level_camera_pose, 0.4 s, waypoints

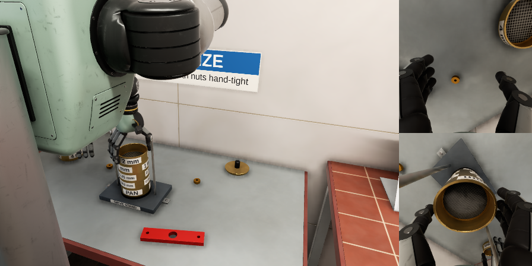R -224 467 817, -1 100 0, -81 -1 -59, 109, tips 0 -64 145, 23 62 147, 0 63 147, -23 62 147. L -458 547 996, -1 100 0, -27 0 96, 110, tips 0 64 145, 23 -62 146, 0 -63 146, -23 -63 146. Base. Camera 650, 1 43 90, 100 -1 0
R444617454499600500419499441109t500500500i500500500m500500500r500500500 L385637499499600500473500596110t500500500i500500500m500500500r500500500 B500500500

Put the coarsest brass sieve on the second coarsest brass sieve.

R454590458499600500419499441109 L363640515499600500473500596116t500503500i500496500m500498500r500497500
